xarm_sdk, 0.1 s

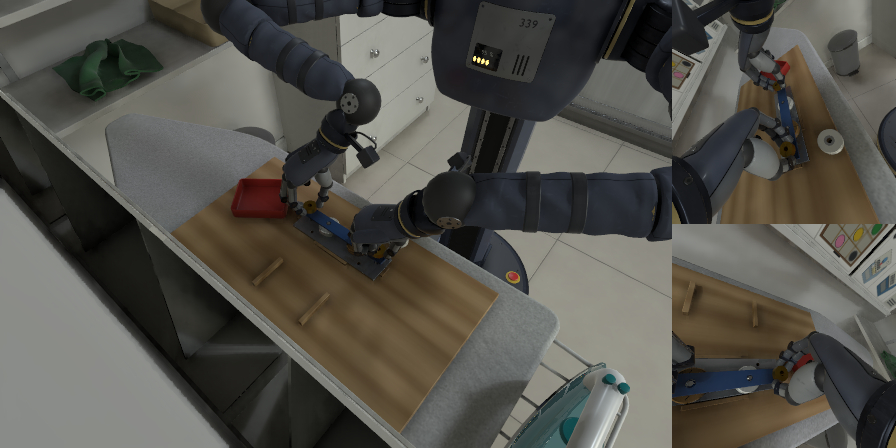R 445 -218 936, 0 0 -100, 75 -67 0, 19, tips 15 29 124, 24 64 125, 6 64 124, -10 40 63, -21 39 57. L 472 -55 936, 0 0 -100, -4 100 0, 19, tips 15 -30 124, 24 -63 126, 6 -64 125, -10 -40 65, -21 -40 59. Base. Camera 859 129 1536, -52 -36 -78, -52 85 -5
right.set_servo_cartesian([444.9, -217.9, 936.2, 179.9, 0.3, 48.2])
right.set_gripper_position(170)
right.move_thumb(15.5, 29.5, 123.8)
right.move_index(23.6, 63.6, 125.4)
right.move_middle(6.1, 63.8, 124.2)
right.move_ring(-9.6, 40.2, 63.1)
right.move_little(-20.8, 39.2, 56.9)
left.set_servo_cartesian([472.5, -55.5, 935.9, 180.0, -0.3, -177.9])
left.set_gripper_position(165)
left.move_thumb(14.6, -29.8, 124.2)
left.move_index(24.4, -62.9, 125.9)
left.move_middle(6.4, -63.8, 125.4)
left.move_ring(-9.7, -40.0, 65.1)
left.move_little(-21.1, -39.6, 58.7)
base.move(0.0, 0.0, 0.0)

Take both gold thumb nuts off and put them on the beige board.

right.set_servo_cartesian([444.1, -218.2, 936.0, 180.3, 0.0, 64.7])
right.set_gripper_position(36)
right.move_thumb(15.5, 37.5, 121.8)
right.move_index(23.5, 59.6, 124.2)
right.move_middle(6.1, 61.8, 123.2)
right.move_ring(-9.6, 40.5, 61.0)
right.move_little(-20.4, 39.2, 55.7)
left.set_servo_cartesian([472.8, -55.8, 935.7, 179.9, -0.3, -161.4])
left.set_gripper_position(24)
left.move_thumb(16.7, -41.9, 120.5)
left.move_index(22.4, -54.1, 122.8)
left.move_middle(5.6, -57.2, 122.4)
left.move_ring(-9.7, -40.0, 62.8)
left.move_little(-21.1, -39.5, 56.4)
